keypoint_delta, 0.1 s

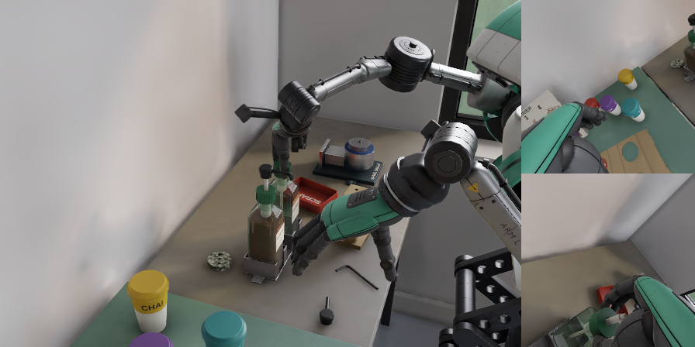R 46 624 1092, 0 100 0, -9 0 100, 34, tips 15 22 124, 24 71 125, 6 71 125, -10 42 56, -22 42 51. L 114 501 612, 0 100 0, 96 0 -29, 96, tips 15 12 123, 21 -106 124, 4 -106 125, -13 -107 122, -28 -104 102. Base. Camera 818, 0 51 86, 100 0 0

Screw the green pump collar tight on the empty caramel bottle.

R500499501507501496494501503t500499500i499502500m500502500r500500500l501499501 L500500500 B500500500
